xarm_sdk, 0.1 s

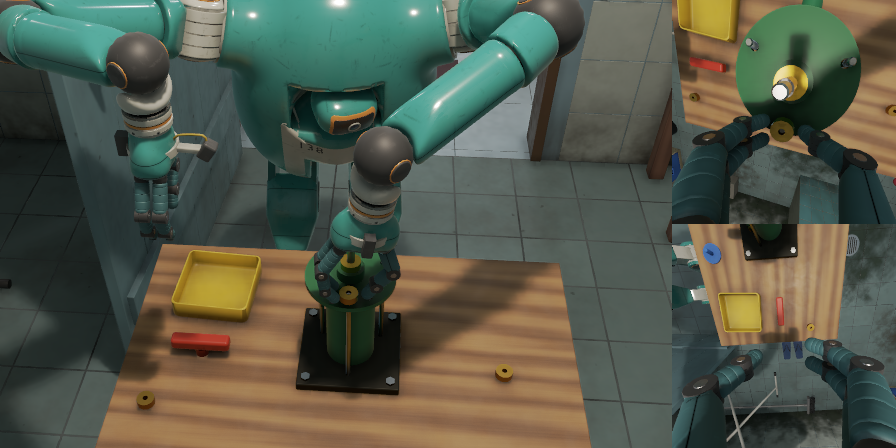R 502 -240 304, 1 0 -100, 99 -11 1, 46, tips 0 -32 146, 12 31 147, -12 31 147. L 556 10 205, 0 -16 -99, -4 99 -16, 31, tips 0 24 145, 12 -23 147, -12 -24 147. Base. Camera 1347 -26 1049, -74 1 -67, 3 100 -1
right.set_servo_cartesian([502.4, -239.5, 304.4, 179.7, 0.2, 83.6])
right.set_gripper_position(310)
right.move_thumb(0.0, -32.1, 145.7)
right.move_index(11.5, 30.7, 146.5)
right.move_middle(-11.5, 31.2, 146.8)
left.set_servo_cartesian([555.7, 10.2, 205.4, -170.9, -0.1, -177.9])
left.set_gripper_position(206)
left.move_thumb(0.0, 24.0, 145.4)
left.move_index(11.5, -23.4, 146.6)
left.move_middle(-11.5, -23.7, 146.5)
base.move(0.0, 0.0, 0.0)

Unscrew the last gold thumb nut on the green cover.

right.set_servo_cartesian([502.6, -239.6, 304.3, 179.7, 0.2, 83.6])
right.set_gripper_position(311)
right.move_thumb(0.0, -32.1, 145.8)
right.move_index(11.5, 31.7, 146.4)
right.move_middle(-11.5, 31.4, 146.9)
left.set_servo_cartesian([557.8, 10.2, 206.5, -169.9, -0.4, -207.9])
left.set_gripper_position(209)
left.move_thumb(0.0, 24.0, 145.3)
left.move_index(11.5, -23.6, 146.5)
left.move_middle(-11.5, -24.2, 146.5)
base.move(0.1, -0.1, 0.0)
